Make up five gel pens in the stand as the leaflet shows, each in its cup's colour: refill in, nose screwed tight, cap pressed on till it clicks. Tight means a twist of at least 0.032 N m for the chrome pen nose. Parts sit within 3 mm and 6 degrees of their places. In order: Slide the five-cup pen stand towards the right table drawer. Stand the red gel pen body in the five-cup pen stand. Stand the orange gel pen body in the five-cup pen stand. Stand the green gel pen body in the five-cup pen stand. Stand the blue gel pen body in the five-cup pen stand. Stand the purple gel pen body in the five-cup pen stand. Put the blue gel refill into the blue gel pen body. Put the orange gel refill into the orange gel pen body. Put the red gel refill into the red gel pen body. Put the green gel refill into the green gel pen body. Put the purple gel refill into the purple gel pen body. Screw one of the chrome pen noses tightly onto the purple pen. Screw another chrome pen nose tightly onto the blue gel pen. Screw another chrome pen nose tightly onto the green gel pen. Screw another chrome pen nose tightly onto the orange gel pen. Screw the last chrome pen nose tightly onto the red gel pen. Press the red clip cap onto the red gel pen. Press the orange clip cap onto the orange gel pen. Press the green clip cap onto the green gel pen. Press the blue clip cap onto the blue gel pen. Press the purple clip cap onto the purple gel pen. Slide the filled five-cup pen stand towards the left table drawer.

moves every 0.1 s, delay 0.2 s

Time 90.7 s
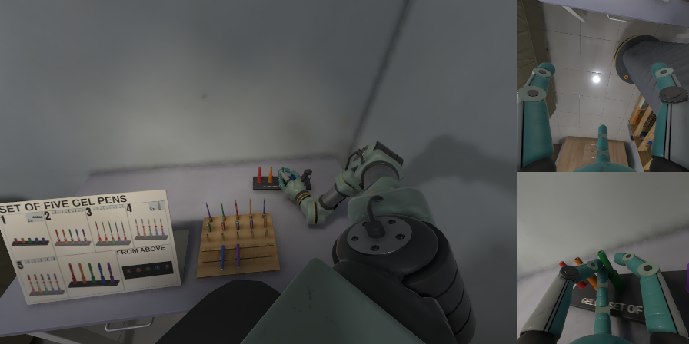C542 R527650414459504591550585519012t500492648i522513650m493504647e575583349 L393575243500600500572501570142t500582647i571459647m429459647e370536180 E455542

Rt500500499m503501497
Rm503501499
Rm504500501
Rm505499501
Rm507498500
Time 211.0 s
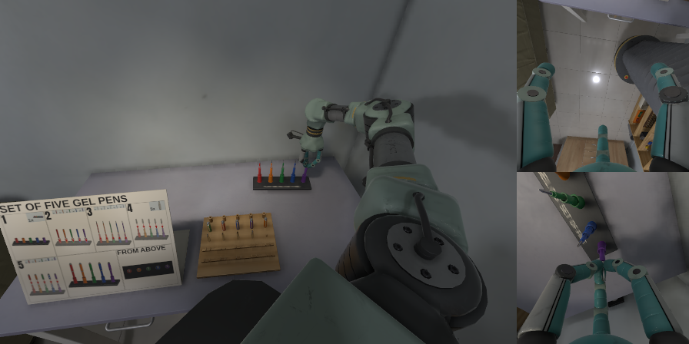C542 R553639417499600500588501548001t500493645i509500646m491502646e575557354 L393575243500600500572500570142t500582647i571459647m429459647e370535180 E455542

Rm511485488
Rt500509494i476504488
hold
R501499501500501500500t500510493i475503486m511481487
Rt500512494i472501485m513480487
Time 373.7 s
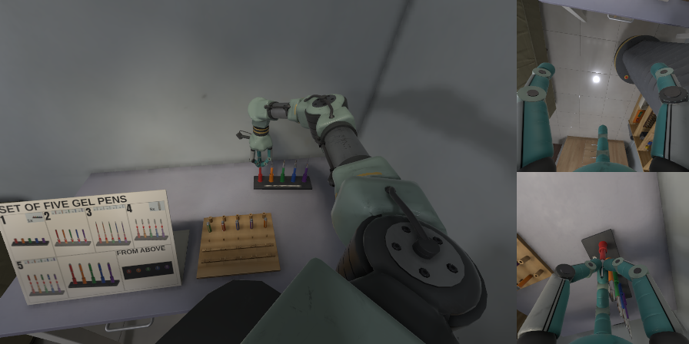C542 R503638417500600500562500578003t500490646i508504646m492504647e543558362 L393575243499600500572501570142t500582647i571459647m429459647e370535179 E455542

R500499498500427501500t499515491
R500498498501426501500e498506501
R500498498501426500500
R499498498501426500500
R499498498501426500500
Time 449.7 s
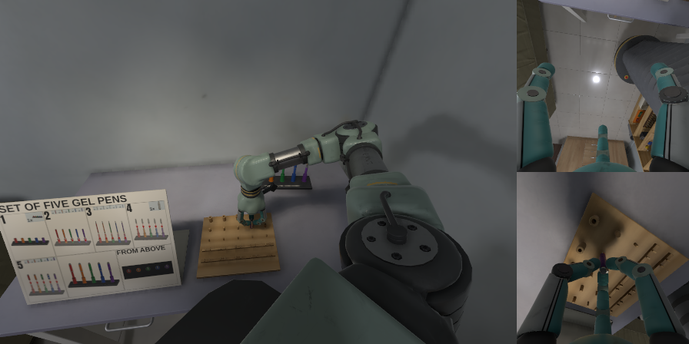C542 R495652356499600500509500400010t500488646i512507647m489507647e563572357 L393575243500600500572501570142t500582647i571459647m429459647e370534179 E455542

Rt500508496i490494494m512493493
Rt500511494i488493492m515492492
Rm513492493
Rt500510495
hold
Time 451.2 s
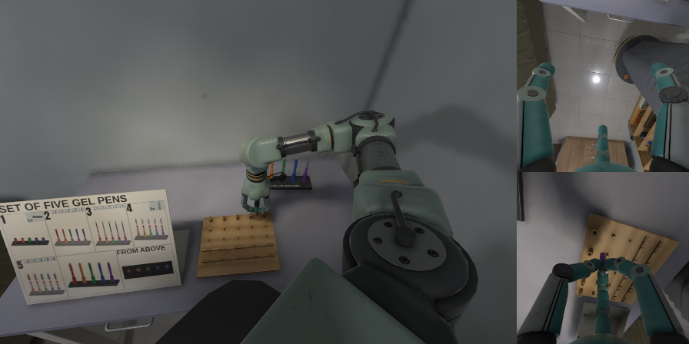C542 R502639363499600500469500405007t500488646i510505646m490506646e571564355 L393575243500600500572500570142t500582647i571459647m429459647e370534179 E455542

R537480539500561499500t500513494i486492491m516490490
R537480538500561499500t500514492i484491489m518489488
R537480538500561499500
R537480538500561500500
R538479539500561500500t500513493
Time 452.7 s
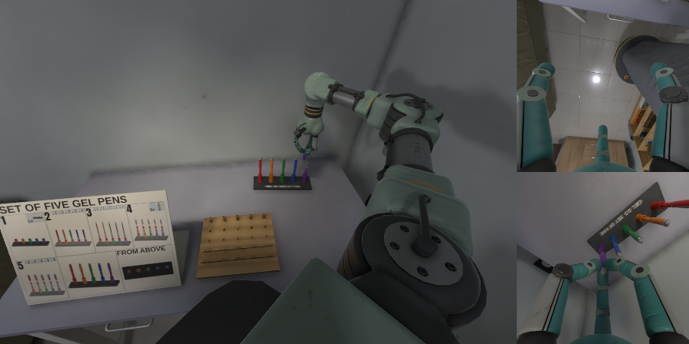C542 R550615415499600499486501599006t500489646i510506645m490505646e581555350 L393575243499600500572501570142t500582647i571459647m429459647e370535179 E455542

R507513505e494503504
Rt500509495i490493494m512492492
R501503499
Rm512492493
Ri490494494
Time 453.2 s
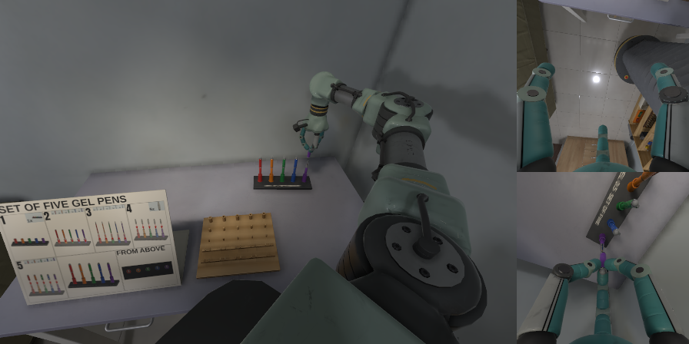C542 R553619417500600500500500600007t500488646i510505645m490505646e579555351 L393575243499600500572501570142t500582647i571459647m429459647e370534179 E455542

hold
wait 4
R499498497
hold
hold
hold
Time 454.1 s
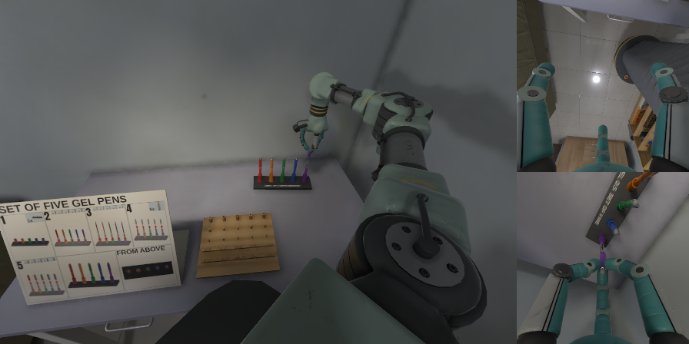C542 R553619417500600500500500600007t500488646i510505645m490505646e579555351 L393575243499600500572501570142t500582647i571459647m429459647e370534179 E455542

R500504498499500500500
R500510497498501500500
R500515497
R500517498
R501518498
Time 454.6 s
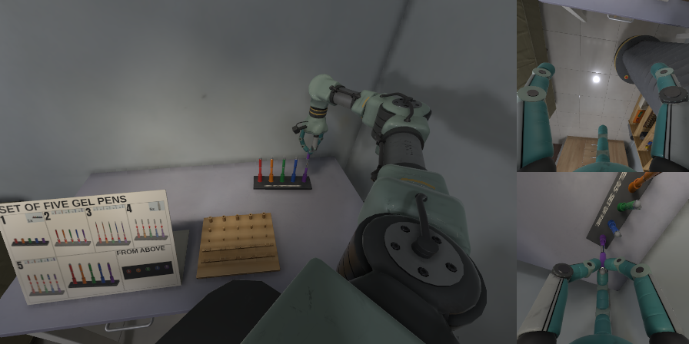C542 R553622417500600499501501600007t500488646i510505645m490505646e578556352 L393575243499600500572501570142t500582647i571459647m429459647e370534179 E455542

R501521498t500511495i489493494
R503524499t500513494i486492492m512492493
R502521501t500515492i482490489
R501512500m511493493
R500507498i482489488
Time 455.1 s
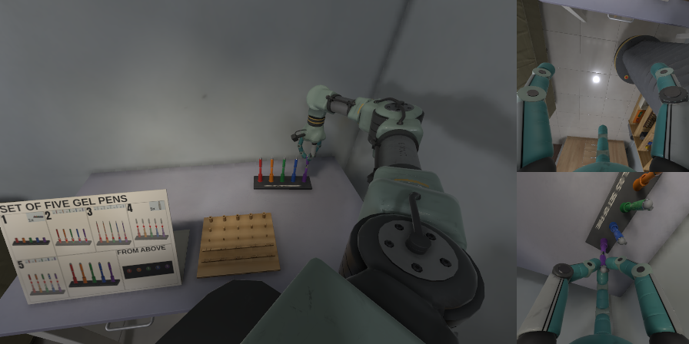C542 R553630417500600498501502600006t500488646i512506646m493504645e577559352 L393575243500600500572501570142t500582647i571459647m429459647e370534179 E455542

R500503497t500512494i485490491m509495495
R500502497t500510495i487491492m507496497
R500502498
R500502499t500511494m508496496
Ri487490492
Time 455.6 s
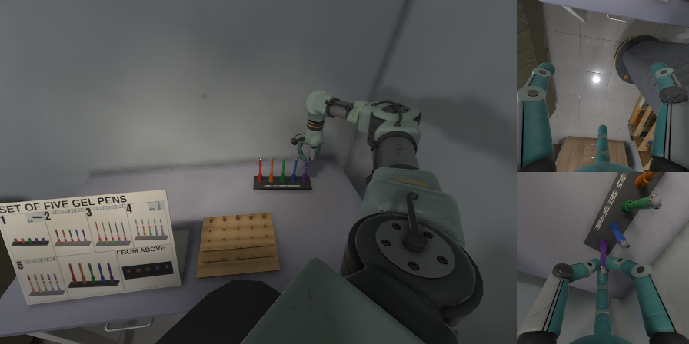C542 R553633417500600498501502600007t500488646i511506646m492504646e577560353 L393575243499600500572501570142t500582647i571459647m429459647e370534179 E455542

Rt500512493i486489490m510495494
Rt500514492i484488489m512494493
Rt500515492i482487488m513493492
hold
hold
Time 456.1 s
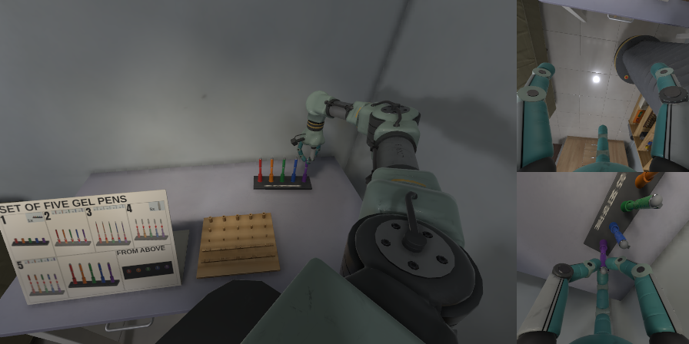C542 R553633417500600499501501600006t500489646i512506646m492504645e577560353 L393575243500600500572501570142t500582647i571459647m429459647e370534179 E455542

R500501499i483487488m513494493
R500502499
hold
R500502498
hold
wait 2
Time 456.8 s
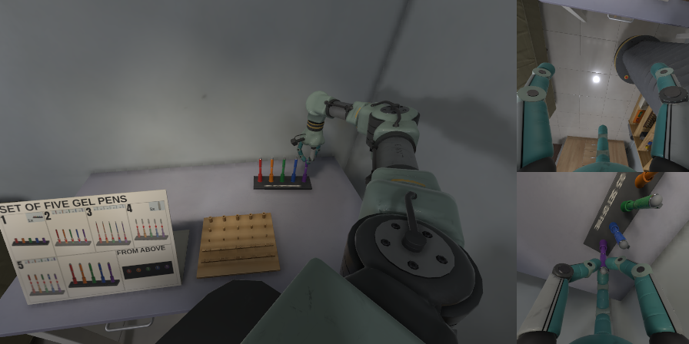C542 R553633417500600499501501600006t500489646i512506646m493504645e577560353 L393575243500600500572501570142t500582647i571459647m429459647e370534180 E455542

R500503499
Rt501515492m512494494
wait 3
R500499499500500500500
hold
hold
Rt501515491i483486487m512495493
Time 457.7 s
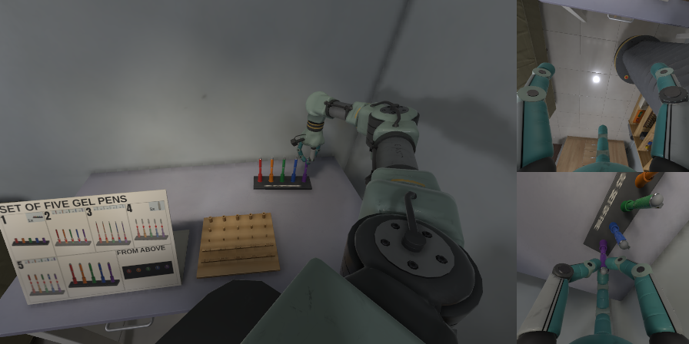C542 R553633417500600499501501600006t500489646i512506646m493504646e577560353 L393575243500600500572501570142t500582647i571459647m429459647e370534180 E455542

R500498499
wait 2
Rt501515492m510494494
Rt501515491i481487487
R500499498t501508496i490493494m505497497
Rt500500499i499500500m501500500
Rt500498500i501501500m499501500
Rt500497500i503501500m498502500
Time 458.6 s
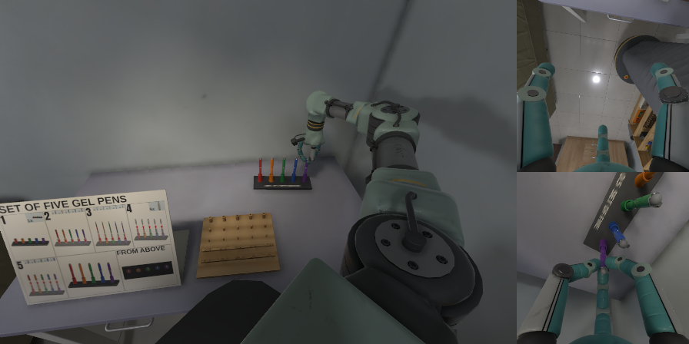C542 R553633417500600499501501600007t500488646i512505646m492505646e577560352 L393575243499600500572501570142t500582647i571459647m429459647e370534179 E455542

Rt500497500i503501500m497502500
Rt500497500i504501500m497502500
Ri502501500m496503500
Rt500498500i501501500m495503500
Ri500501500
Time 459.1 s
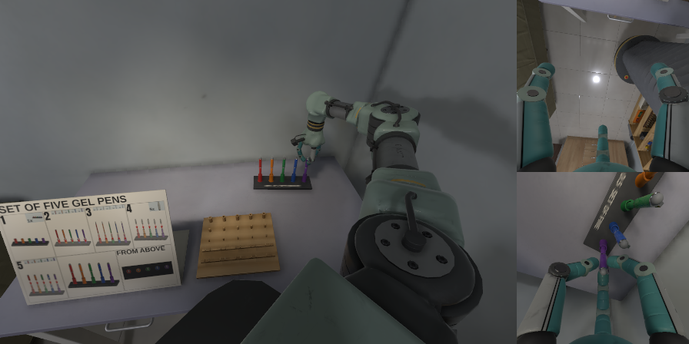C542 R553634417500600498501502600016t500484646i516507646m489507646e577560352 L393575243499600500572501570142t500582647i571459647m429459647e370534179 E455542

Rt500498501i500502500m497501501
hold
hold
R500494498
R500488498
R500477498500498500500
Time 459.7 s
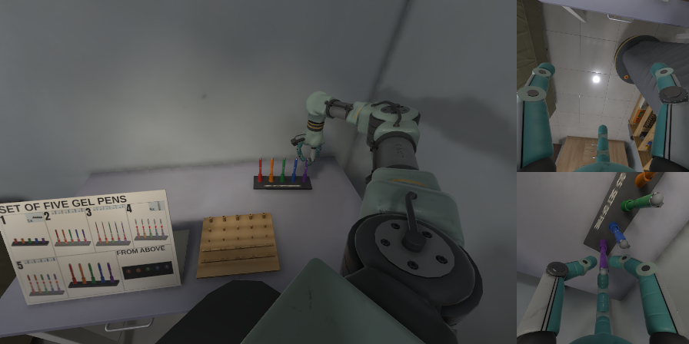C542 R553634417500600499501501600022t500481647i517509646m484510647e577560352 L393575243499600500572501570142t500582647i571459647m429459647e370534179 E455542

R502465498500497500500
R506463498501489500500
R514471497502478501500
R520485495502466502500
R526494495503458503500
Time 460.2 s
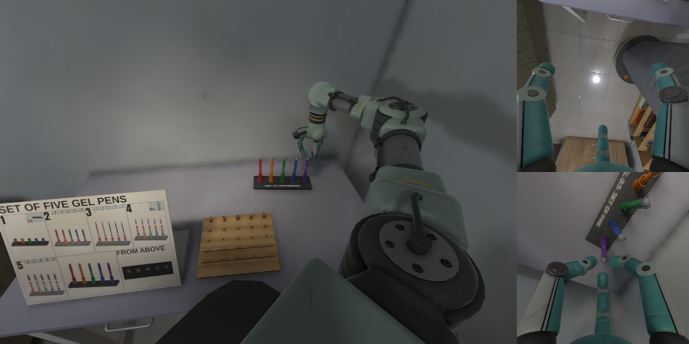C542 R554623417500600499494501600022t500481647i517509646m484509647e580556351 L393575243499600500572501570142t500582647i571459647m429459647e370534179 E455542

R528500495503454504500
R529501495504452504500
R528503496504452504500
R526506496504453504500
R523514496504457504500
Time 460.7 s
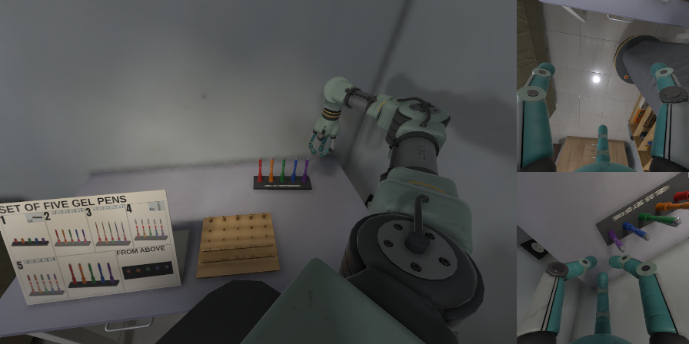C542 R564622415494600502438495578022t500481647i517509646m484509647e588557346 L393575243499600500572501570142t500582647i571459647m429459647e370534179 E455542

R517525497503462503500
R511538497503467502500
R504550498502472502500
R501556498502476502500
R499558498502479502500
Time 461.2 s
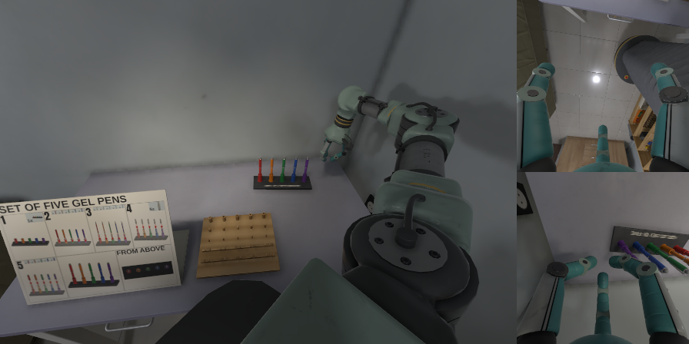C542 R572632414488599501406489531022t500481647i517509646m484509647e588560346 L393575243499600500572501570142t500582647i571459647m429459647e370534179 E455542

R499551498502482501500
R499541498502485501500e479521510
R499527499502490501500
R500513499
R500504499501498500500
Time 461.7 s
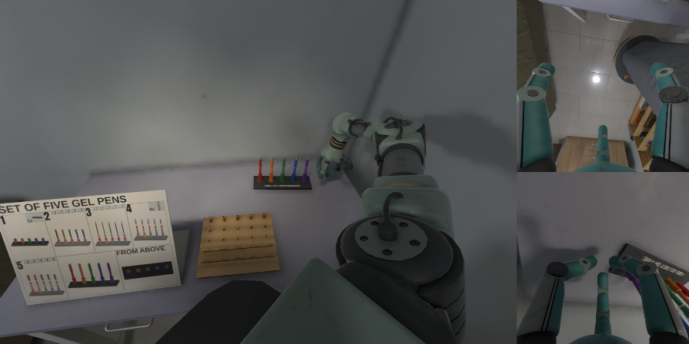C542 R572655414486599499401486503022t500481647i517509646m484509647e580568349 L393575243499600500572501570142t500582647i571459647m429459647e370534179 E455542

hold
hold
hold
Rt500510498i504503499m496502499
Rt500515493
Rt500515493i505503500
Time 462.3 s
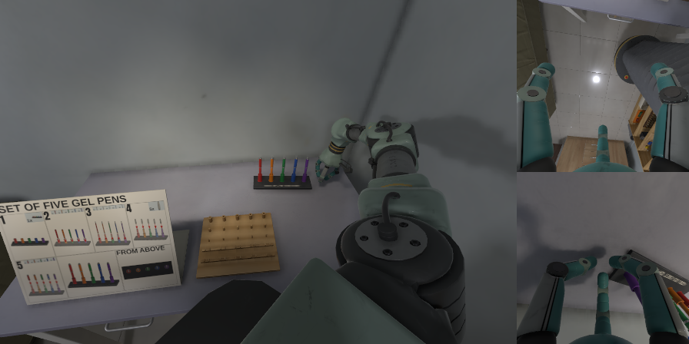C542 R572656414486599500401486501022t500481647i517510646m484509647e580569350 L393575243499600500572501570142t500582647i571459647m429459647e370534179 E455542

Rt500514492i506504501m494503500
Rt500511494i507504501m494504501
Rt500510494i507504501m493504501
Rt500510494m493504500
Rt500509494i503502500m495503500
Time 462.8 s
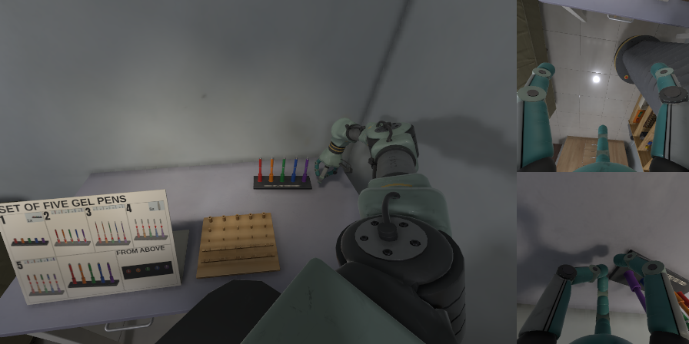C542 R572656414486599500401486501024t500504636i525515646m477514646e580569350 L393575243499600500572501570142t500582647i571459647m429459647e370534179 E455542

Rt500507494i502501500
Rt500503497
Rt500501498
hold
Rt500500499
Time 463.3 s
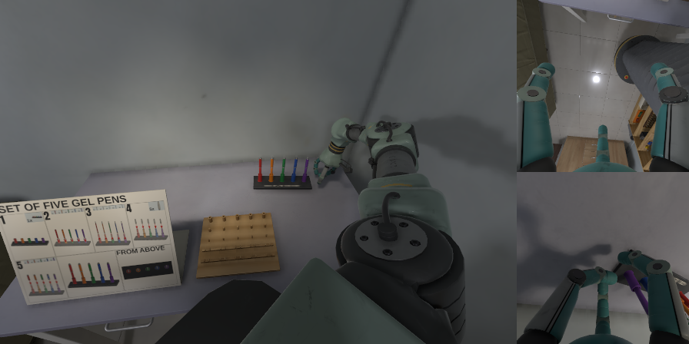C542 R572656414486599500401486501039t500515628i529517647m471517646e580569350 L393575243499600500572501570142t500582647i571459647m429459647e370534179 E455542

Rt500500498
R498502498t500501498
R496509499t500501498
R493516499t500502497
R490519499
R487515499t500500499
R481508499t500499500
R477502499501500499500t500499500
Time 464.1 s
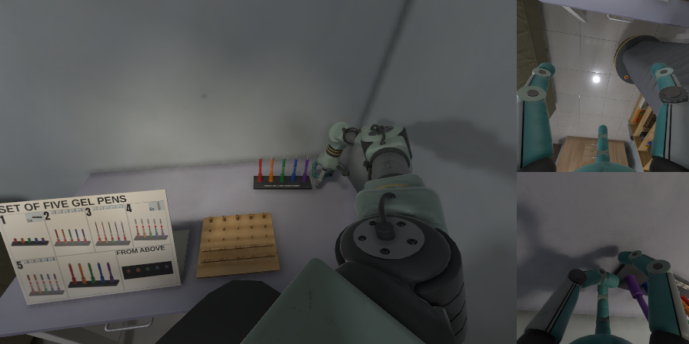C542 R569662414486599500401486501040t500516624i529517647m471517646e576573351 L393575243499600500572501570142t500582647i571459647m429459647e370534179 E455542

R474499498t500499499
R470499498i500504500m500504501
R465500499500499501500t500501498i502510502m500509502
R462500499t500501497i506512502m498510502
R460501499i506512503m494512503
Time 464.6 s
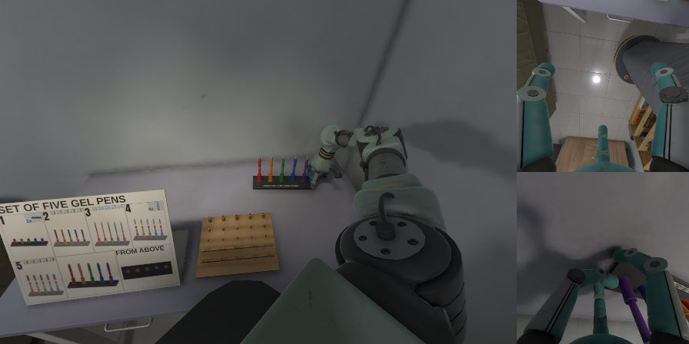C542 R562663415488599501401488501033t500515623i528507644m471507645e574572352 L393574243499600500572501570142t500582647i571459647m429459647e369534179 E455542

R463501499t500501498i506512503m494512503
Rt500501498i506512503m494512503
R481502498
Rt500501500i503510503m495511503
Rt500500501i504511503m494512503
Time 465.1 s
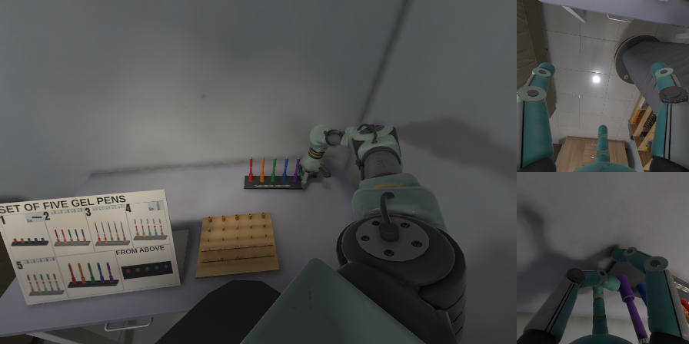C542 R552663415487599500401487501035t500517619i529508644m472508644e572572353 L393575243500600500572501570142t500582647i571459647m429459647e370534180 E455542

Ri505512502
R492501499i506512502m494512502
R485501499500500502500t500500498i506512502m494512502
R477501499500500504500t500500499m494512502
R466502500500500506500
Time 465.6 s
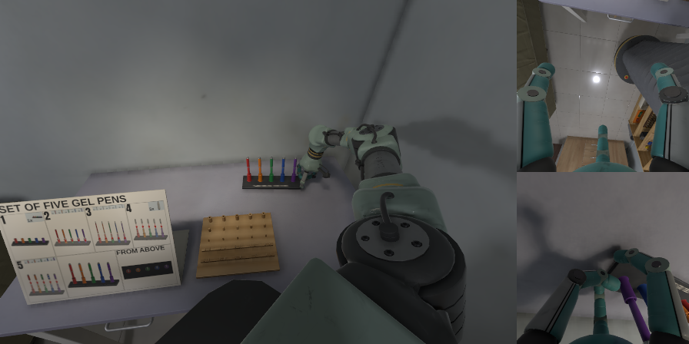C542 R552663415487599500401487501036t500517620i529510645m471510645e572572353 L393575243499600500572501570142t500582647i571459647m429459647e369534180 E455542

R457502500500499507500
R450502501500499506500t500500498i500509502m499509502
R447502501500499505500i500509503m498510503
R444502501t500500499i501509503m497510503
R446502501i505511503m494512503e470504509
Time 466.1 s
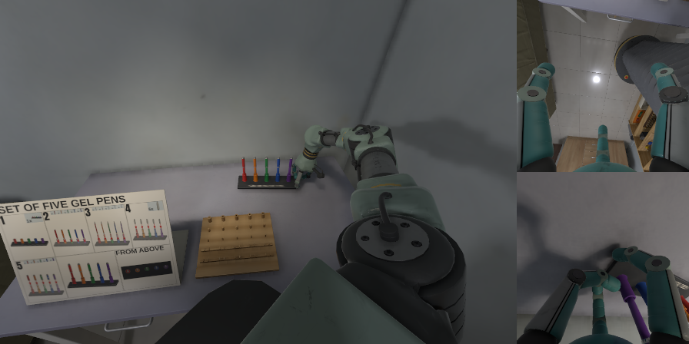C542 R543663416482598501402482501035t500517618i529503643m471503643e567574355 L392574243499600500572501570142t500582647i571459647m429459647e369534180 E455542

R454501500t500500501i506512503m494512503
R455501500t500500501
R454501500
R455501500
R453501500
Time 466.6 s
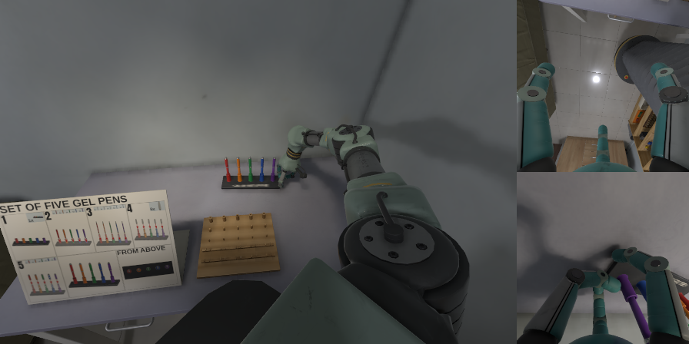C542 R525664417480598500402480501036t500517618i529508644m471509645e558575357 L393575243499600500572501570142t500582647i571459647m429459647e370535180 E455542

R453501500
R453501500
R453501500
R453501500
R453501500
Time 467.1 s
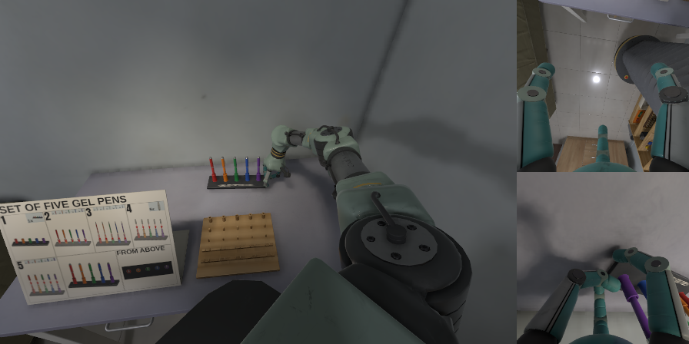C542 R510664418480598500402480500036t500517618i529508644m471510645e546577359 L393575243499600500572501570142t500582647i571459647m429459647e370535180 E455542

R454501499
R456501499
R461501498
R467501498
R476501498
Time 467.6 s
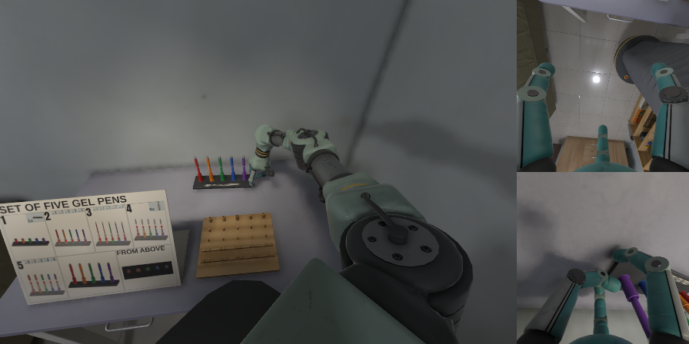C542 R494664419480598500402480500037t500517618i529508644m470510645e531580359 L393575243499600500572501570142t500582647i571459647m429459647e370535180 E455542

hold
hold
Rt500500501i501509502m501508502
Ri502510502
Rt500500502i503510502m500509502
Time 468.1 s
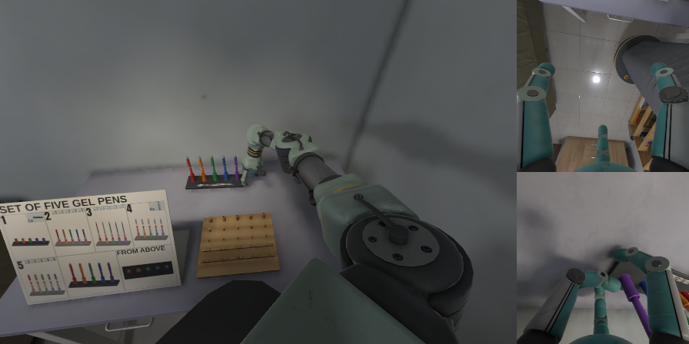C542 R489664420480598500402480500038t500517618i530508644m469511645e525581358 L393575243499600500572501570142t500582647i571459647m429459647e370535180 E455542

R494500496t500500501i503511502m499510502
R497500496t500500499i504511503m497510502 B501502502
R502500496500501500500t500499499i504511502m496511502 B503503503
R506500496 B505505505
R511501497500501501500 B506507507
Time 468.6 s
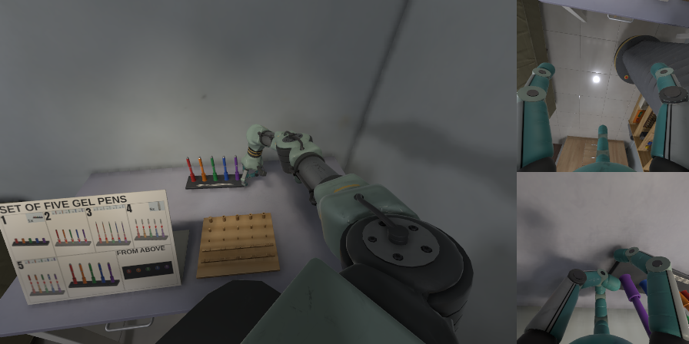C542 R490664420480598500402480501038t500517619i530509644m470512646e526581358 L393575243499600500572501570142t500582647i571459647m429459647e369535179 E455542

R515501497500501501500 B507508508
R518501497500502501500t500501498i499508502m500508501 B508509509
R522501497499502501500m499509501 B509510510
R526500497499502501500t500501499i499508502m497511501e523495500 B510511511
R529501497500502501500m495512502 B510512512
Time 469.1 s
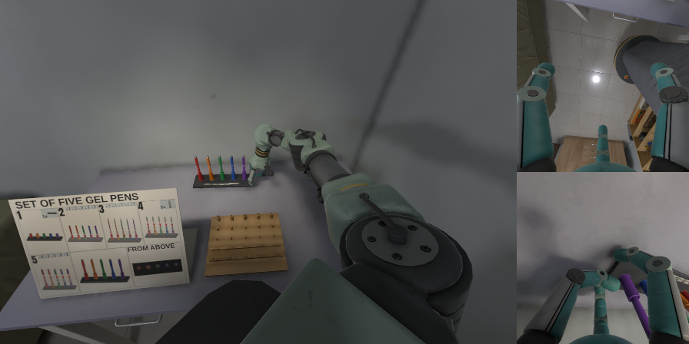C542 R499664420480598501402480503037t500517618i530507644m470510646e536579359 L393575243499600500572501570142t500582647i571459647m429459647e369535179 E455542

R530501498500503501500t500500501i501509503m495512502 B510512512
R531500497500503501500i503510503 B510512512
R530501497 B511512511
R529501497500502501500 B510511511
R527501497500502501500 B509510510
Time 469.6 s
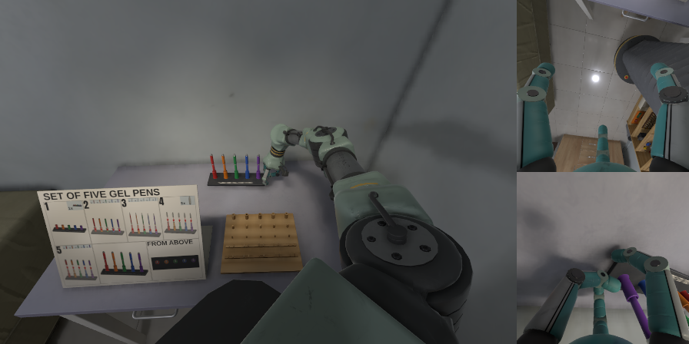C542 R516664420480598502402480508037t500517618i528506644m468510645e549577359 L393575243499600500572501570142t500582647i571459647m429459647e369534179 E455542

R525500497500502501500 B508510510
R522500497 B508509509
R517500497500501501500 B507507507
R512500497500501501500 B505506505
R508500498 B503504504
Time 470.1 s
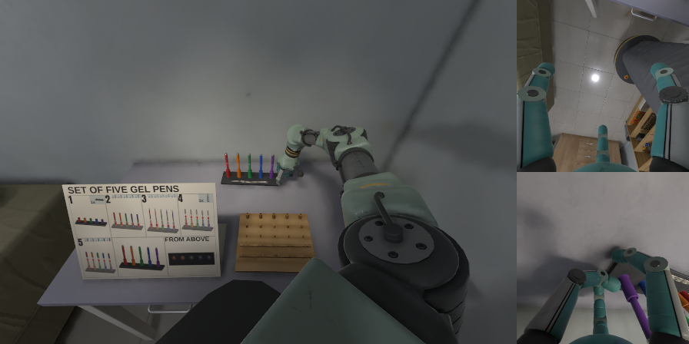C542 R530664420480598502403480511037t500517618i528507644m468510645e559576357 L393575243499600500572501570142t500582647i571459647m429459647e369534180 E455542

R503500497 B502502503
R499500498
R499500498500500501500 B501501501
R502500498i502510502 B503503502
R507500497500501500500i504511502m498508501 B505504504
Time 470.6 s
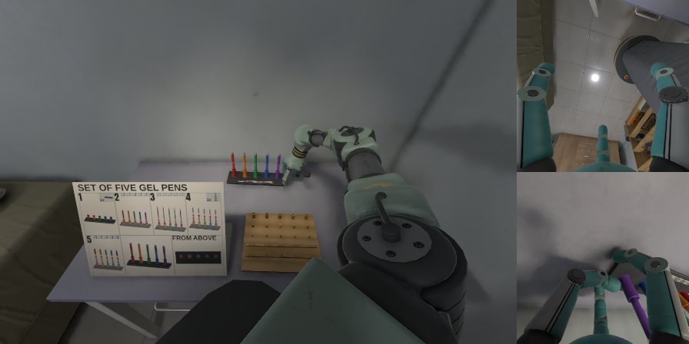C542 R535664419480598502403480512038t500517618i528509644m468512646e562576356 L393575243499600500572501570142t500582647i571459647m429459647e370534179 E455542

R511500496i505512502m499508501 B506505506
R515500496500502500500m500508501 B507507507
R519500495500502501500t500500501i506512502m501508501 B509508509
R522500494500502501500 B510509510
R525500493500502501500 B511509511
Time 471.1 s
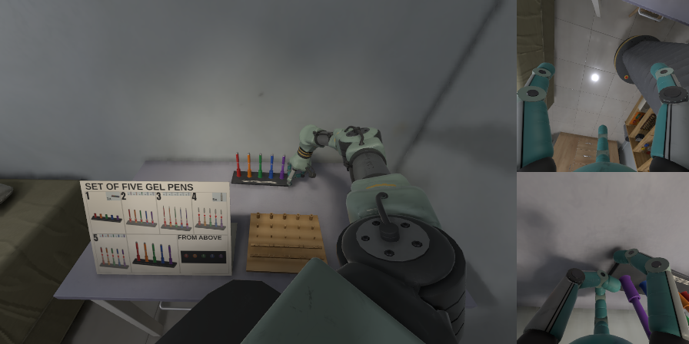C542 R542664419480598503403480514038t500517618i528510644m468513646e566575355 L393575243499600500572501570142t500582647i571459647m429459647e369534179 E455542

R528500493500502501500 B511510511
R530500492500503501500 B512511512
R532500492500503501500 B512511512
R531500491500503501500 B512510512
R530500492501503501500e512497496 B511510511
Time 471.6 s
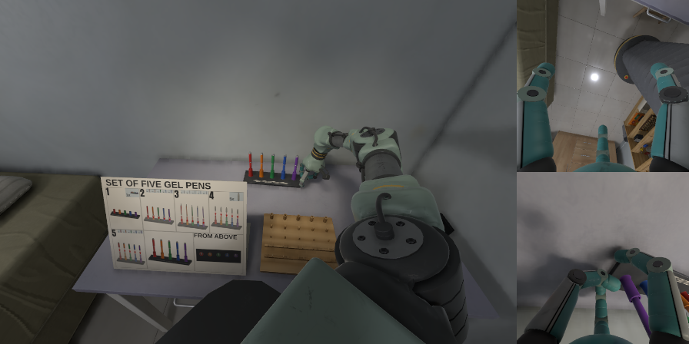C542 R557664416480598503404480518039t500517619i529510644m470513646e574574351 L393575243499600500572501570142t500582647i571459647m429459647e369535179 E455542

R529500492 B511510510
R526500492500502501500 B510509510
R523500493500502501500 B509508509
R519500494500502501500 B507507507
R515500494 B506506506
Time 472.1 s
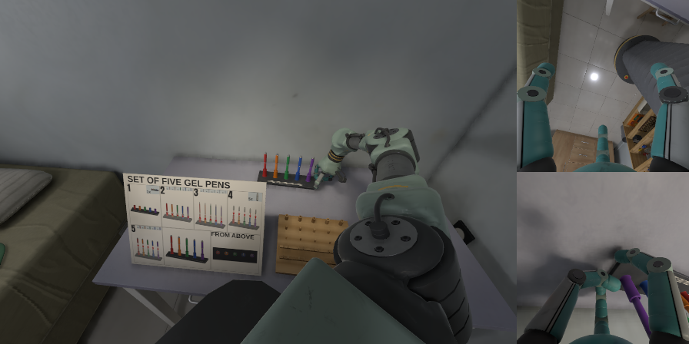C542 R573664413481598504404480522039t500518619i529511644m470513646e580572348 L393575243499600500572501570142t500582647i571459647m429459647e369535179 E455542

R511500495500501501500 B505504505
R506500496 B503502503
hold
hold
Rt500500502i497506502m500506501
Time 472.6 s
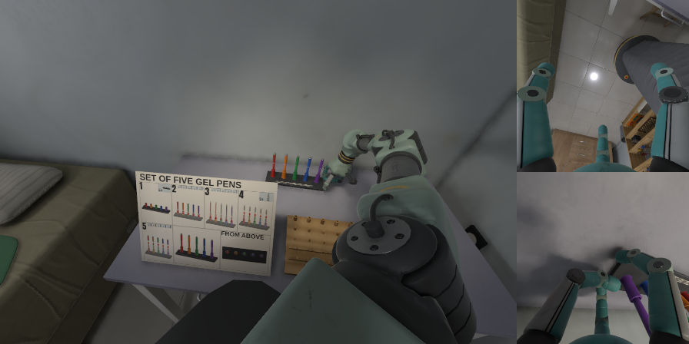C542 R580664411480598505405480524040t500518619i530513645m470515646e584572347 L393575243500600500572501570142t500582647i571459647m429459647e370535179 E455542

Rt500500501i495506502m501505501
Rt500500499i493505502m501506501
Rt500499499i495506501
Ri499508501m502506500
Rt500500499i504510502
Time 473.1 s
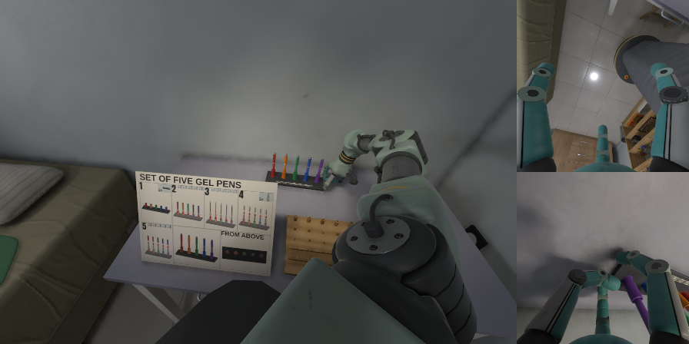C542 R580664411480598505405480524039t500517620i525514646m469517647e583572347 L393575243499600500572501570142t500582647i571459647m429459647e370535179 E455542

hold
hold
hold
R493498500
R486498501500499501500
R476498503501498502500
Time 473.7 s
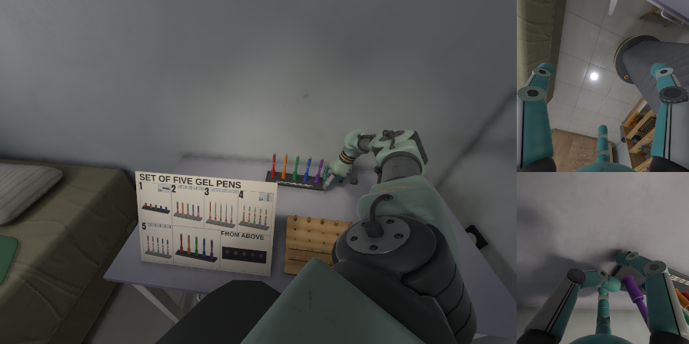C542 R580664411480598505405480524039t500517618i525516647m470519647e583572347 L393575243499600500572501570142t500582647i571459647m429459647e370535179 E455542

R465499505501497503500i505502499
R457499507501496505500t500500501m501508501
R451500508501496505500i503508500
R448500508501496505500t500500502i505512503m500511502
R447501508501496504500t500500502i506512503
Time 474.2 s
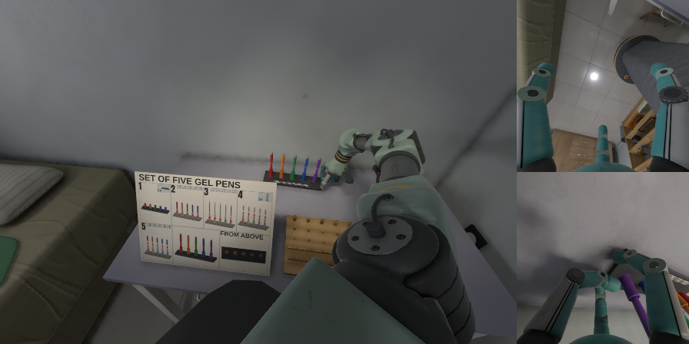C542 R573664413479598505405478521033t500517619i526507644m473508645e580573348 L392575243499600500572501570142t500582647i571459647m429459647e369535179 E455542

R447502508t500500501
R447502508500498503500
R446503508
R445505507t500499499i505511503m496509504
R447507507i504511502
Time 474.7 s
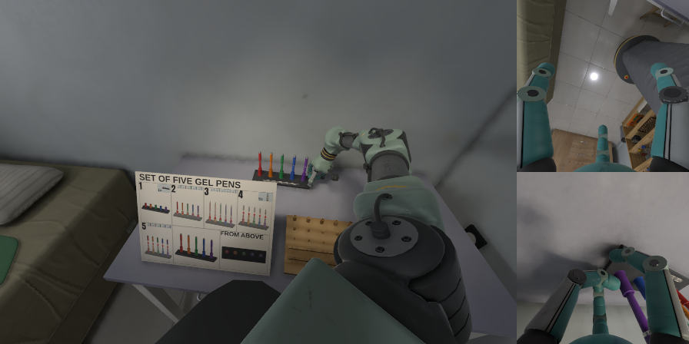C542 R557662417475597505405475518029t500516621i527505642m478510643e574574352 L392575243499600500572501570142t500582647i571459647m429459647e369535180 E455542

R451507506i503510502
R451507506t500504497i501510502
R451507506t500504497i499505501
R451507506i498498501e462508511
R451507505
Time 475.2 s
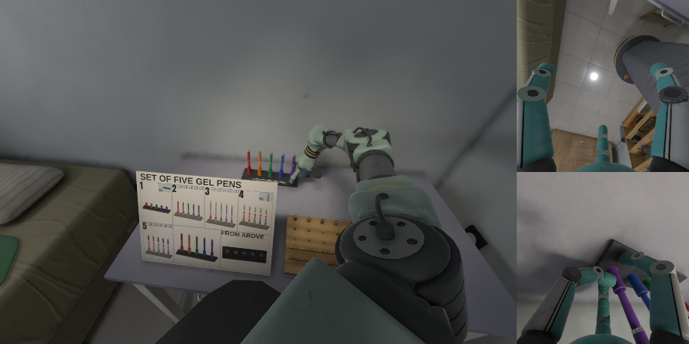C542 R542662421474596506405474518034t500511623i528522645m477515644e567576355 L393575244499600500572501570142t500582647i571459647m429459647e369535181 E455542

R451507505i500491502
R453507504t500503499
R459507503i500491502
R466508501i500491501
R474508500t500505497i501491501
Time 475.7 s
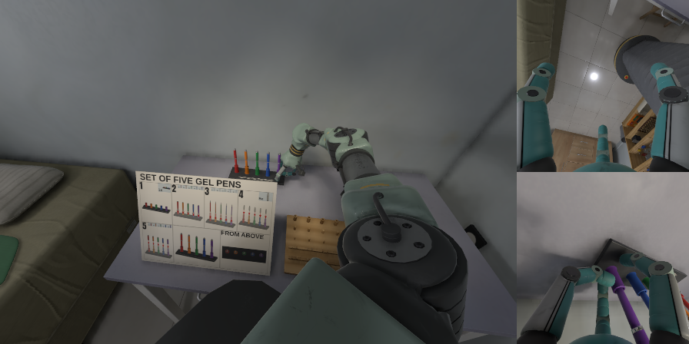C542 R527662424473596505406473518031t500509624i528520646m476513644e555578358 L393575244499600500572501570142t500582647i571459647m429459647e369535181 E455542

hold
hold
hold
R494504497
R500501497
